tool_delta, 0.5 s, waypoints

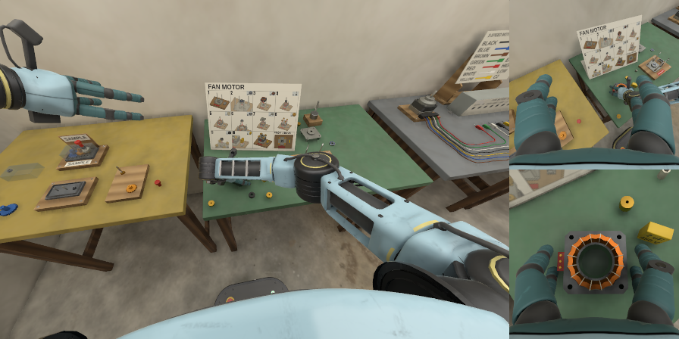R -75 588 428, 28 82 51, 88 0 -47, 112, tips 19 -64 131, 19 64 131, -19 64 131, -19 -64 131. L -305 202 344, 35 57 74, 90 0 -43, 112, tips 19 66 131, 19 -66 131, -19 -66 131, -19 66 131. Base. Camera 1442, 0 79 61, 100 0 0

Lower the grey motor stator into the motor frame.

R498500502500500500479t500512500i500488500m500488500r500512500 L500500500 B500500500
